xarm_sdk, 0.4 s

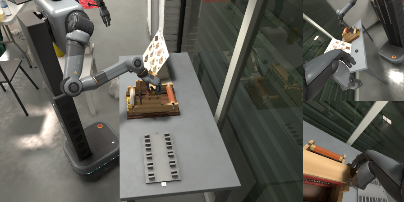R 317 -465 211, -1 0 -100, 64 -77 0, 36, tips 17 20 124, 26 72 124, 6 73 124, -13 40 67. L 516 416 247, 8 -9 -99, 16 98 -8, 52, tips 17 -12 124, 27 -81 125, 6 -81 125, -13 -40 66. Base. Camera -321 -1236 1105, 45 56 -70, 78 -63 0
right.set_servo_cartesian([316.7, -465.5, 210.5, -179.9, 0.5, 39.7])
right.set_gripper_position(315)
right.move_thumb(17.0, 20.5, 123.7)
right.move_index(25.9, 72.3, 124.3)
right.move_middle(5.6, 72.8, 124.2)
right.move_ring(-13.1, 40.3, 66.5)
left.set_servo_cartesian([516.0, 416.5, 247.0, -175.7, 5.2, 171.3])
left.set_gripper_position(461)
left.move_thumb(16.8, -12.5, 123.7)
left.move_index(26.7, -81.2, 124.7)
left.move_middle(5.6, -80.9, 124.7)
left.move_ring(-13.1, -40.2, 66.2)
base.move(0.0, 0.0, 0.0)

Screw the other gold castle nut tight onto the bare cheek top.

right.set_servo_cartesian([316.1, -465.1, 211.7, -179.8, 0.1, 87.9])
right.set_gripper_position(228)
right.move_thumb(17.1, 26.4, 123.7)
right.move_index(25.8, 68.3, 124.3)
right.move_middle(5.6, 68.9, 124.2)
right.move_ring(-13.2, 40.3, 66.1)
left.set_servo_cartesian([516.5, 416.5, 246.7, -175.7, 5.2, 171.2])
left.set_gripper_position(459)
left.move_thumb(16.7, -12.6, 123.7)
left.move_index(26.7, -81.4, 124.7)
left.move_middle(5.6, -80.8, 124.7)
left.move_ring(-13.4, -40.2, 65.6)
base.move(0.2, 0.0, 0.0)
